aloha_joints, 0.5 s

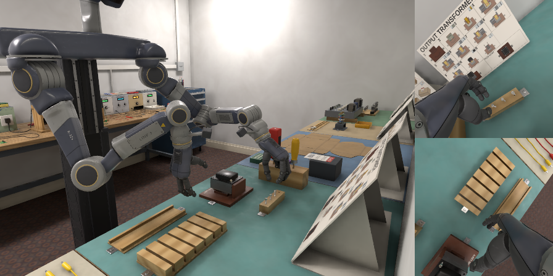R joints -22 32 -22 89 19 -113 141, 401 95 121, 0 71 -71, 0 -71 -71, 88, tips 15 -5 124, 24 98 125, 6 99 126, -10 41 66, -21 39 59. L joints 59 50 -75 84 37 -62 18, 576 301 98, -1 0 -100, -100 0 1, 22, tips 15 -28 125, 24 -65 126, 6 -66 126, -10 -40 66, -21 -39 60. Torso joints 630. Base. Camera 934 -541 479, -59 77 -25, 79 61 -2
[1.021, 0.878, -1.302, 1.460, 0.654, -1.089, 0.322, 0.23, 0.015, -0.028, 0.125, 0.024, -0.065, 0.126, 0.006, -0.066, 0.126, -0.010, -0.040, 0.066, -0.021, -0.039, 0.060, -0.386, 0.564, -0.390, 1.560, 0.334, -1.970, 2.455, 0.92, 0.015, -0.005, 0.124, 0.024, 0.098, 0.125, 0.006, 0.099, 0.126, -0.010, 0.041, 0.066, -0.021, 0.039, 0.059, 0.630, 0.000, 0.000, 0.000]

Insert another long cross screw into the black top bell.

[1.018, 0.853, -1.310, 1.415, 0.637, -1.035, 0.302, 0.23, 0.015, -0.028, 0.125, 0.024, -0.066, 0.126, 0.006, -0.065, 0.126, -0.010, -0.040, 0.066, -0.021, -0.039, 0.060, -0.386, 0.564, -0.390, 1.560, 0.335, -1.970, 2.455, 0.92, 0.015, -0.005, 0.124, 0.024, 0.098, 0.125, 0.006, 0.099, 0.126, -0.010, 0.041, 0.066, -0.021, 0.039, 0.059, 0.630, 0.000, 0.000, 0.000]
